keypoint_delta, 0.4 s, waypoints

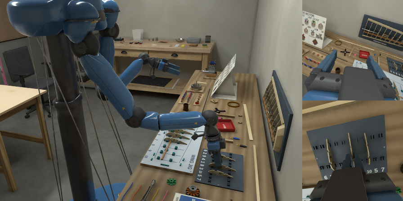R 293 710 921, 24 97 -8, -33 0 -95, 14. L 157 442 1495, 94 34 -6, -6 0 -100, 94. Base. Camera 752, -1 40 92, 100 2 0

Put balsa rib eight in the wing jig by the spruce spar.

R503511500500499499500500499 L500500500 B500500500
